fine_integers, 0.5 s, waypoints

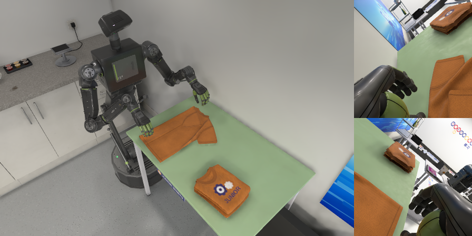R 452 -82 936, 25 1 -97, 97 3 25, 40, tips 15 20 124, 21 75 125, 4 74 125, -12 75 122, -28 77 110. L 447 328 940, 25 1 -97, -97 -4 -25, 40, tips 15 -20 124, 21 -74 125, 4 -74 125, -12 -75 121, -28 -77 109. Base. Camera 1399 -516 1986, -61 41 -68, 60 80 -4
45178,-8226,93609,20548,21202,2762,3981,1495,1963,12434,2085,7461,12509,425,7425,12489,-1247,7474,12157,-2780,7691,10964,44727,32790,93994,-21264,20448,-2587,3951,1525,-1973,12434,2070,-7405,12510,437,-7444,12510,-1238,-7464,12123,-2787,-7659,10919,0,0,0

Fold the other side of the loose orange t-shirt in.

49375,-7607,92609,21174,21422,1933,2404,1552,2807,12288,2082,6787,12458,427,6901,12438,-1247,7033,12155,-2782,7232,10964,51538,30220,92994,-21198,20393,-2601,2413,1592,-3330,12219,2067,-6623,12452,439,-6854,12451,-1238,-7122,12122,-2786,-7273,10918,-118,22,0
